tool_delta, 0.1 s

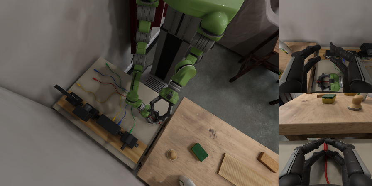R 165 977 160, 72 48 -49, -56 0 -83, 0, tips 18 -10 144, 18 6 142, -18 8 143, -18 -7 143. L 107 659 133, -48 50 -72, -83 0 56, 26, tips 18 21 146, 18 -21 147, -18 -21 147, -18 21 147. Base. Camera 1007, 4 93 35, 100 -4 0

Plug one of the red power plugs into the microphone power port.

R497500503500500500518t500493503i500511504m500512505r500487504 L500500500500500500501t500500500i500500500m500500500r500500500 B500500500
